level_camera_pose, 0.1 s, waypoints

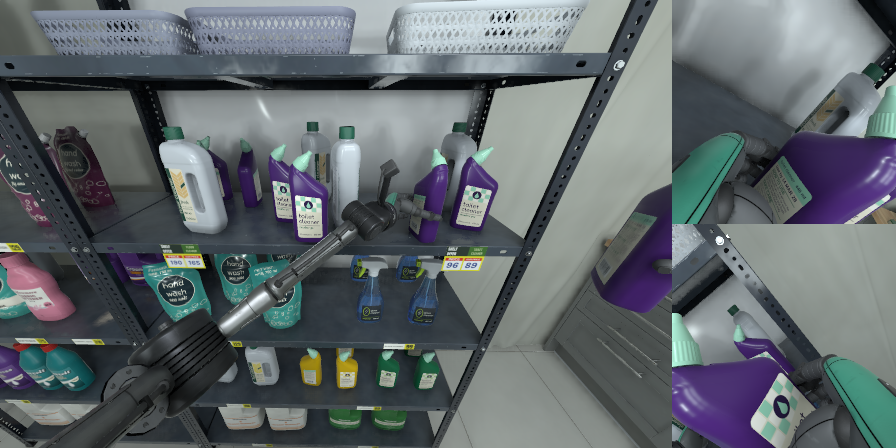R 395 152 233, -79 25 56, 58 0 81, 80, tips 14 -2 126, 20 93 126, 3 93 126, -13 94 122, -27 92 108. L 221 224 510, 95 26 16, 17 0 -99, 83, tips 16 1 125, 21 -97 126, 4 -96 126, -13 -95 122, -27 -94 107. Base. Camera 299, 0 46 89, 100 0 0
R599538308421525556558500581080t500500500i500500500m500500500r500500500l500500500 L555556377595526516517500401083t500500500i500500500m500500500r500500500l500500500 B500500500

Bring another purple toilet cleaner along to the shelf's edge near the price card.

R598538308421525556558500581065t502523502i500487501m501490499r500496500l500501500 Lt500500501m500499500 B500499500
